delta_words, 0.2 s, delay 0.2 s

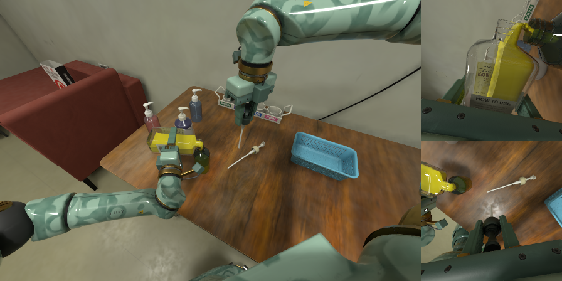R 94 277 332, 0 100 -1, 86 0 51, 29. L -122 394 361, -5 -2 100, -2 100 2, 72. Base. Head -20 48. Camera 555, 0 74 67, 100 0 0

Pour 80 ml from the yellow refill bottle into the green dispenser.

R right 0 close 5 L left 1 down 6 tipnear 1 tipright 5 close 6 B500500500 E501500
